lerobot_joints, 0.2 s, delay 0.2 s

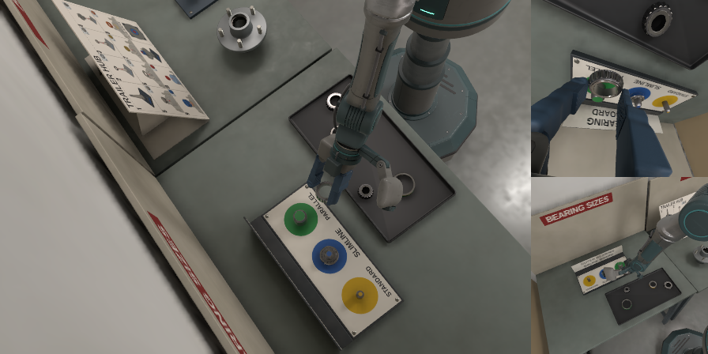R joints -11 57 102 0 -12 20, 691 130 95, 53 11 -84, 9 98 18, 49. Torso joints 409. Camera 930 335 1254, -15 -29 -94, -63 76 -14
{"j1.pos": -11.1, "j2.pos": 57.3, "j3.pos": 101.7, "j4.pos": -0.2, "j5.pos": -12.0, "j6.pos": 19.7, "grip.pos": 54, "t1.pos": 408.5}

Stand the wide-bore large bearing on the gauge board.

{"j1.pos": -8.6, "j2.pos": 62.5, "j3.pos": 86.9, "j4.pos": -0.4, "j5.pos": -3.2, "j6.pos": 19.8, "grip.pos": 40, "t1.pos": 408.5}
